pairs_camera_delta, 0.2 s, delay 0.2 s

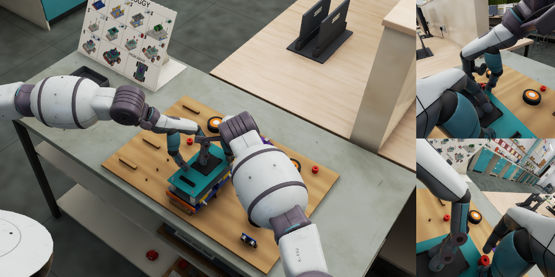R 65 37 1368, 1 64 77, 8 -77 64, 13, tips 21 35 153, 23 82 155, 9 54 92. L -43 66 1333, 27 88 38, -84 41 -35, 30, tips 22 -33 153, 34 -83 154, 9 -84 154. Base. Camera 1905, 0 -69 -72

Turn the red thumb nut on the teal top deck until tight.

R: position x=+2 y=-1 z=+2 rotation rx=+0.0 ry=-13.2 rz=-13.4 grip=+1 thumb thumb_x=+0 thumb_y=+0 thumb_z=+0 index index_x=+0 index_y=+0 index_z=+0 middle middle_x=+0 middle_y=+0 middle_z=+0 | L: position x=+0 y=+9 z=+9 rotation rx=-1.0 ry=-0.8 rz=+0.9 grip=+5 thumb thumb_x=+0 thumb_y=+1 thumb_z=+1 index index_x=+0 index_y=+0 index_z=+0 middle middle_x=-1 middle_y=-10 middle_z=+4 | base forward=+0 left=+0 turn_left=+0.0
